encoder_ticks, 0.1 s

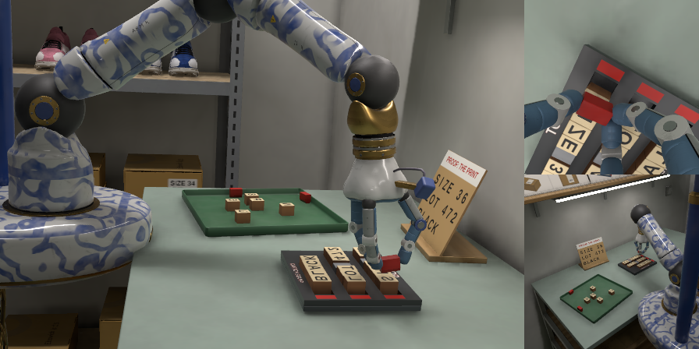R joints 0 49 -46 83 42 58 127, 560 -265 70, 12 -4 -99, -99 3 -12, 19, tips 0 -36 146, 7 4 147, -7 4 147. Torso joints 536. Base. Camera 259 -1115 372, 14 97 -21, 99 -14 5
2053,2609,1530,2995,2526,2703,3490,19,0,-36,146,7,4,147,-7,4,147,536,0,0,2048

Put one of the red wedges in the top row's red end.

2071,2627,1539,2984,2537,2689,3483,4,0,-29,144,5,0,145,-4,-1,144,536,0,0,2048
